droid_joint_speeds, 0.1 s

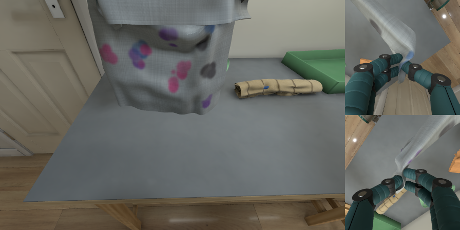R joints 90 46 -61 105 95 -99 31, 416 -79 255, 1 0 -100, 68 73 1, 0, tips 0 -8 143, 12 10 146, -12 9 145. L joints 113 53 -91 106 -70 77 -151, 416 85 258, 1 -1 -100, -72 69 -1, 0, tips 0 5 143, 12 -8 145, -12 -7 145. Torso joints 486. Base. Head 0 45. Camera 190 0 265, 71 0 -71, 0 -100 0

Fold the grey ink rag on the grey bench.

[0.01, 0.00, 0.01, -0.01, 0.01, -0.02, -0.01, 1.00, 0.000, 0.000, 0.000, 0.000, 0.000, 0.000, 0.000, 0.000, 0.000, -0.01, -0.04, 0.03, -0.07, 0.02, 0.03, -0.13, 1.00, 0.000, 0.000, 0.000, 0.000, 0.000, 0.000, 0.000, 0.000, 0.000, -0.001, 0.000, 0.000, 0.00, 0.00, 0.00]
